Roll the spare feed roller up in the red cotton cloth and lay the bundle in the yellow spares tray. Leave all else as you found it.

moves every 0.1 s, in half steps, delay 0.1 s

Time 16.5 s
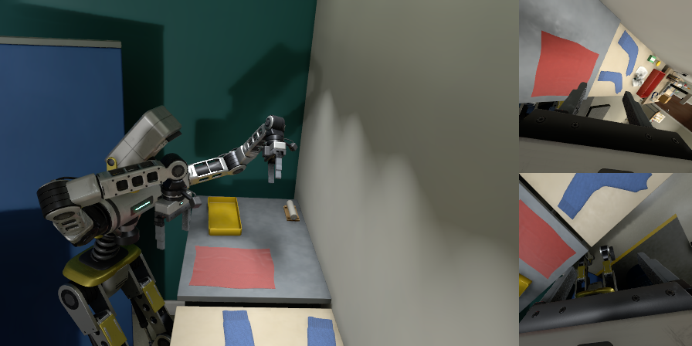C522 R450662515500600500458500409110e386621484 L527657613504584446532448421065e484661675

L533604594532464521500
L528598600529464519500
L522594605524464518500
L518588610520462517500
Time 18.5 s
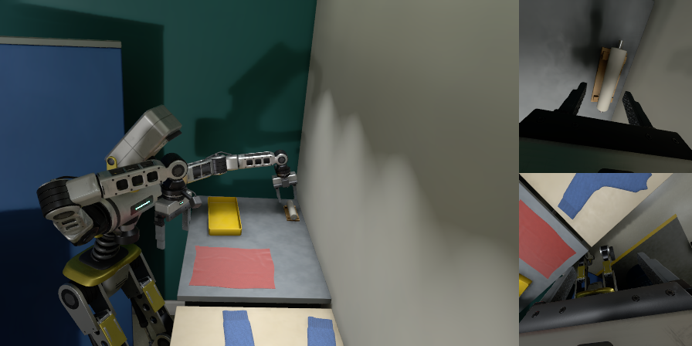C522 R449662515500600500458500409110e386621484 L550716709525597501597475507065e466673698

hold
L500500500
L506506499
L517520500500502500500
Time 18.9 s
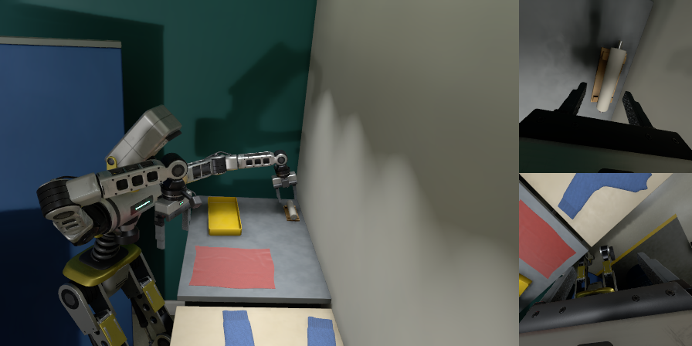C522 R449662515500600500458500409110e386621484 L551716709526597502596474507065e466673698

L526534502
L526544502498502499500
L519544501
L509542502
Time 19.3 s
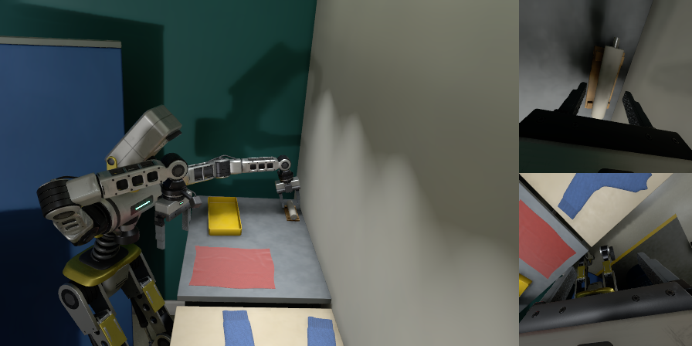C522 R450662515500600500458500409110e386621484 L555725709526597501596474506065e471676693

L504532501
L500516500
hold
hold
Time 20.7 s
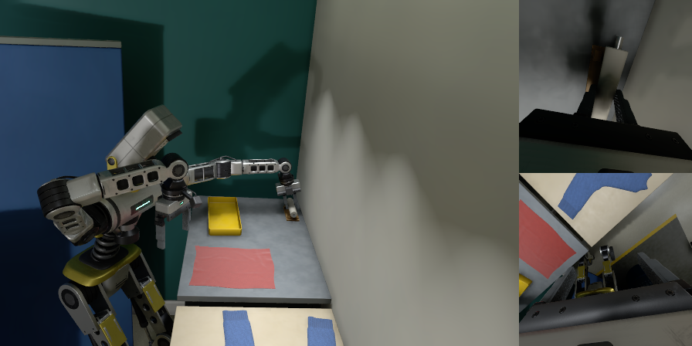C522 R450662515500600500458500409110e386621484 L554719706526597501596474506032e469674694

L450456423501502506500
L439480411500502507500
L437496404498500506500
L436504401498500506500
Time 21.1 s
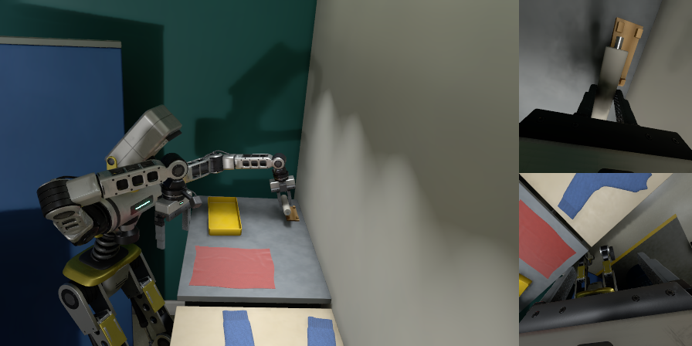C522 R450662515500600500458500409110e386621484 L543716689522597502597477505032e460671701

L436504401498500509500
L436502401498500509500
L436502401498500506500
L436502401498500506500
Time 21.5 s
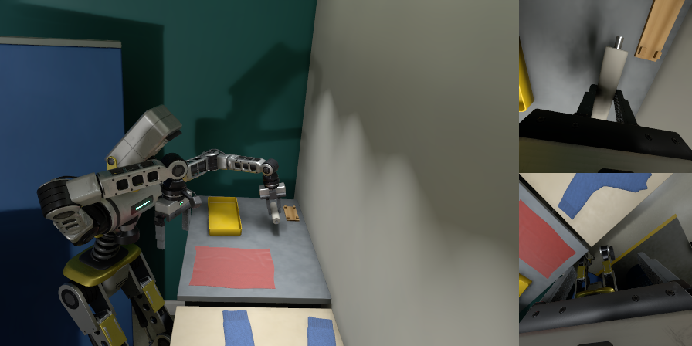C522 R450662515500600500458500409110e386621484 L530717668518598501598482505032e458670703

L438502402500500507500
L438502402498502509500
L436502401497502508500
L437502399498500506500
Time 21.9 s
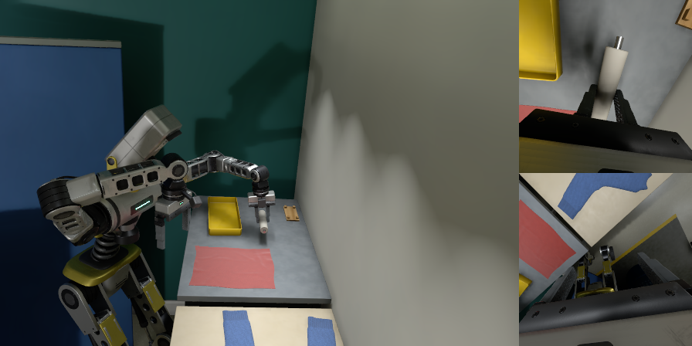C522 R450662515500600500458500409110e386621484 L516717648513599500599487505032e462672701

L436502401500500507500e545508469
L438502402500500507500e548508461
L438500402498500506500e552512454
L435502403500500507500e556520444
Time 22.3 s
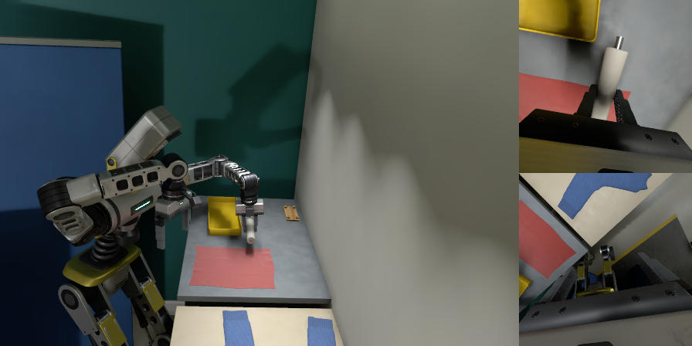C522 R450662515500600500458500409110e386621484 L501718624508600500600492505032e472675692

L438500402500500507500e559522429
L438502402500500507500e557518425
L438504402498500506500
L438506405498500506500
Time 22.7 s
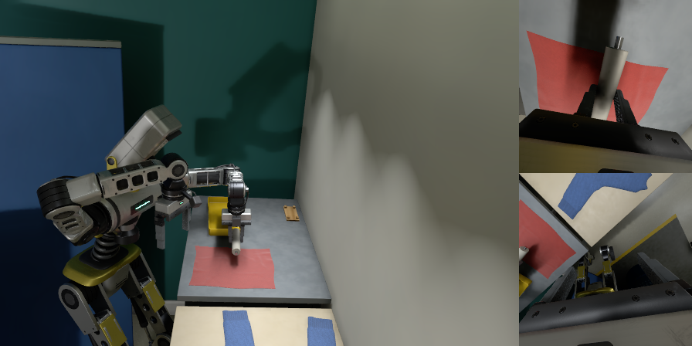C522 R450662515500600500458500409110e386621483 L490718606504600500600496505032e484679676

L446520418498500506500
L461544442499500504500
L478556466
L492550487
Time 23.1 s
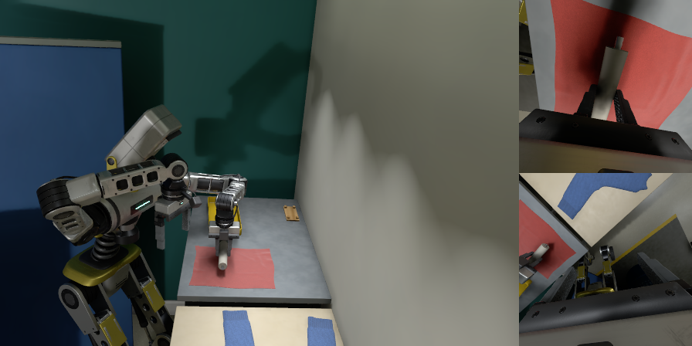C522 R450662515500600500458500409110e386621483 L481728592501600500600499505032e489685663

L500534497
hold
L500502500
hold
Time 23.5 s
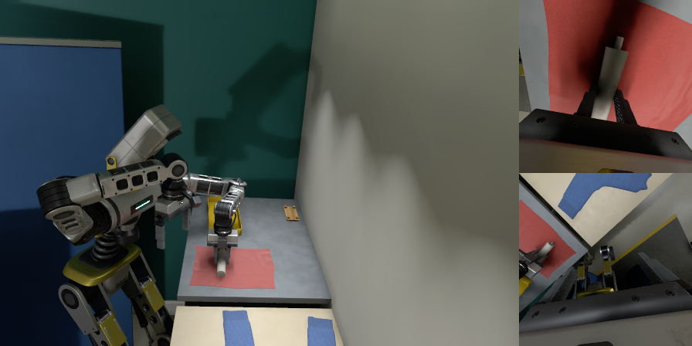C522 R449662515500600500458500409110e386621483 L481731592501600500600499505032e489687663

hold
L500502500500502500520
hold
hold
hold
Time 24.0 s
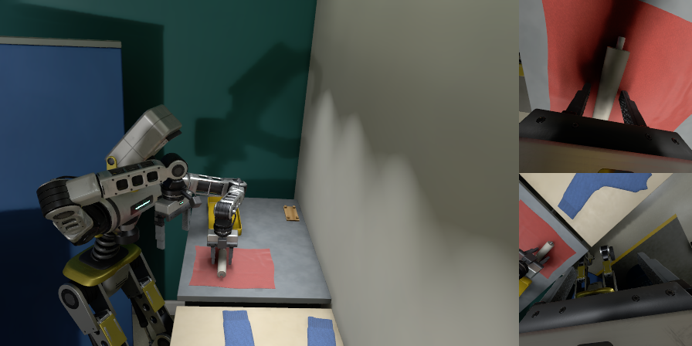C522 R449662515500600500458500409110e386621483 L481731592501600500600499504052e489687663

L499486502
L497456500
L478442499
L444456496e513470479
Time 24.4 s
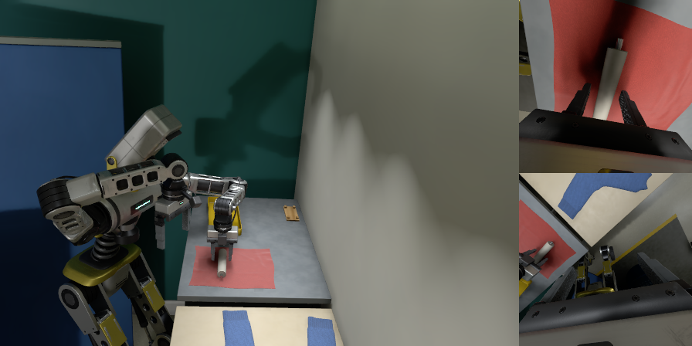C522 R450662515500600500458500409110e386621483 L477723592501600499600499504052e490684662

L416484496502498501472e515468473
L406504496
L422526498
L456550500
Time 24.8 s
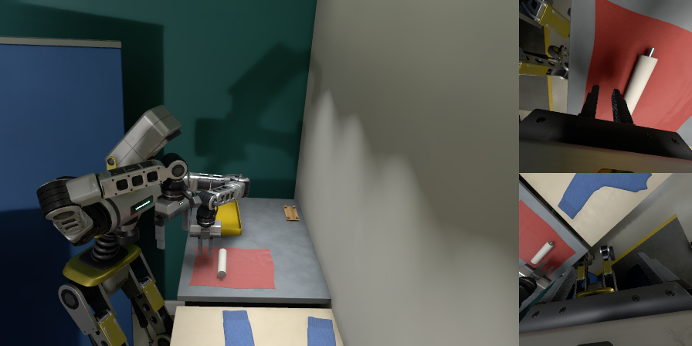C522 R449662515500600500458500409110e386621484 L461724591501600500600499505024e492681655

L486558499
L497550500
L500532500
L500514500
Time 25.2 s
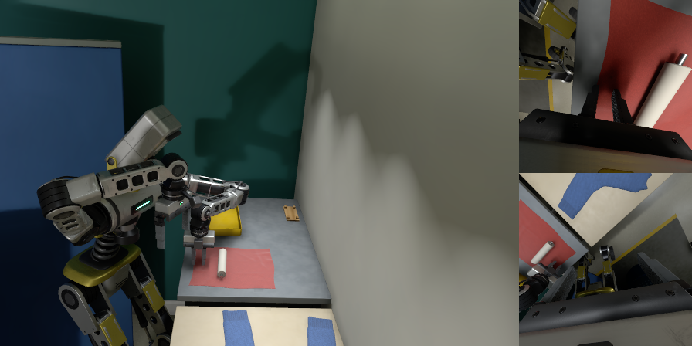C522 R449662515500600500458500409110e386621484 L459734591500600500600500505024e491687655

L500506500
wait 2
L506506499500500500492
L510504500500500500490
L513504499500500500492
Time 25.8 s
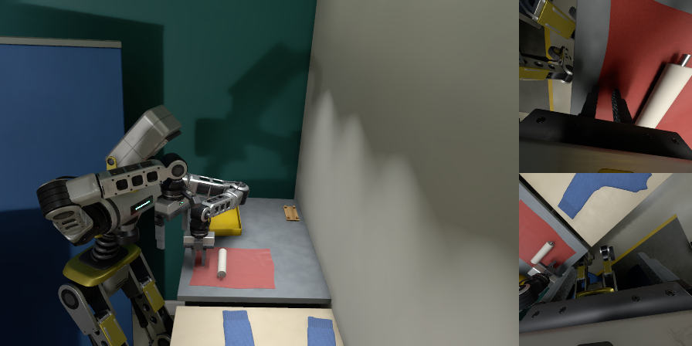C522 R449662515500600500458500409110e386621484 L460734591500600500600500505014e491687656

L513504502500500500493
L509504502
L504504501500500500495
hold
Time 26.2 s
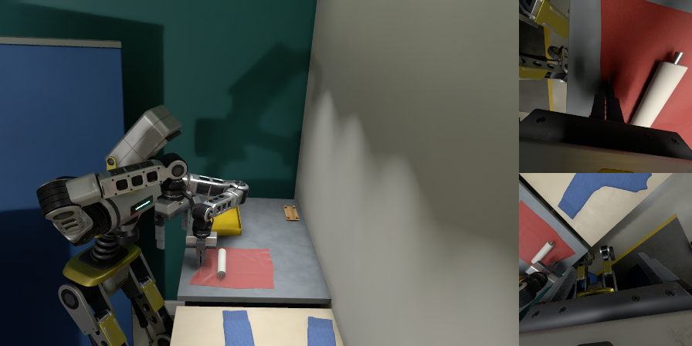C522 R449662515500600500458500409110e386621484 L462734591500600500600500505002e491687657

L503500500
L507478500
L514454501
L532448501
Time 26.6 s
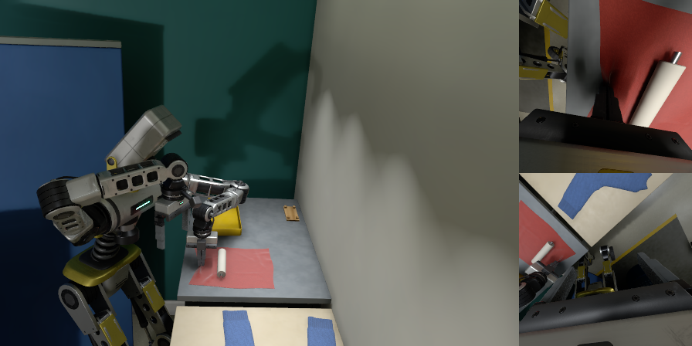C522 R450662515500600500458500409110e386621484 L463731591500600500600500505002e491684657

L548456503
L560476502
L568492503
L571500505
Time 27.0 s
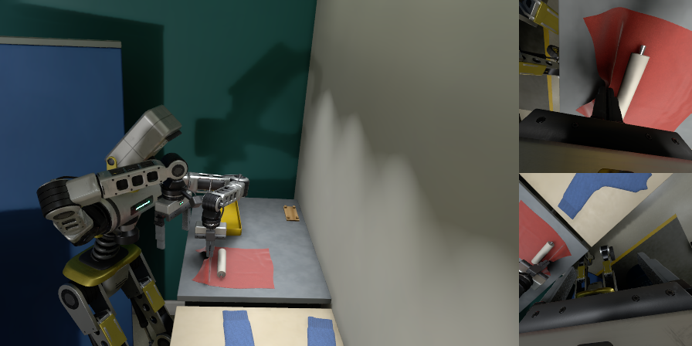C522 R449662515500600500458500409110e386621484 L473723591499600500600501505002e491680661

L572500503
L572500503
L570500502
L568504503
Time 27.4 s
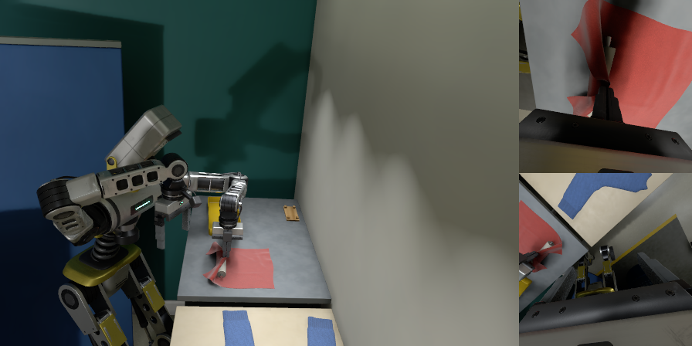C522 R449662515500600500458500409110e386621484 L490723592499600500600501505002e490680664

L565510503
L553518502
L542524501
L532530501e500500500
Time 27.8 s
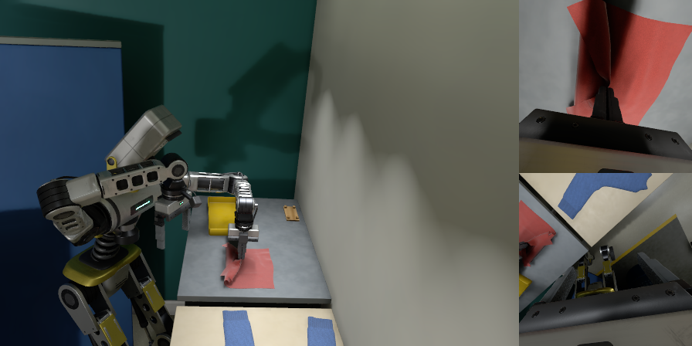C522 R449662515500600500458500409110e386621484 L502727593499600500600501505002e490681663

L528530503500500497513e499502502
L525518503
L519506501500500500507
L511500498
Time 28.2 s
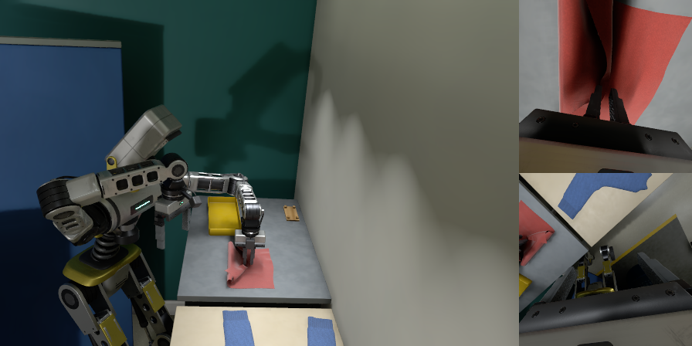C522 R450662515500600500458500409110e386621484 L507731593500600500600500505022e490681663

L504494498
L503468500500508500500
L500442500500518500500
L486446499500526500500
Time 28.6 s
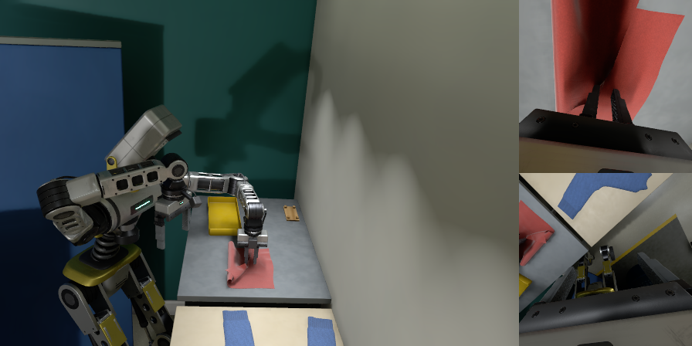C522 R450662515500600500458500409110e386621483 L508726593500600500600500501022e490679663

L471464499500532500500
L461482499500534500500
L454494498500534500508
L450500498500534500500
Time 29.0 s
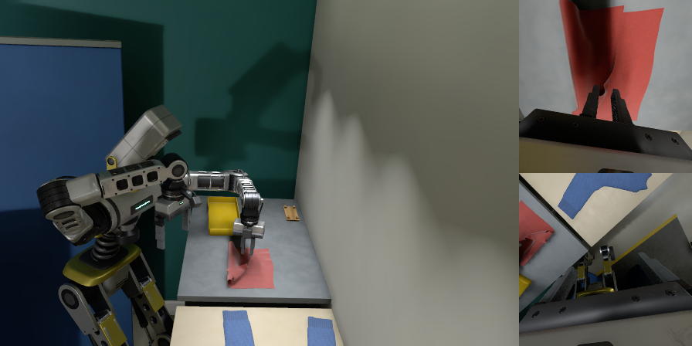C522 R449662515500600500458500409110e386621483 L500719593500600500597499474030e490677663

L450500498500534500500
L451498499500534500500
L451500499502532501500
L457500498502528501500
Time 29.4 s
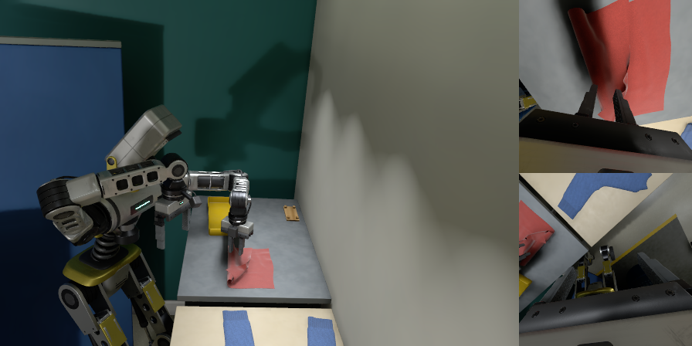C522 R449662515500600500458500409110e386621483 L490719593501600500587499451030e490678663

L467500498499522502500
L484500498499512502500
L496500499
hold
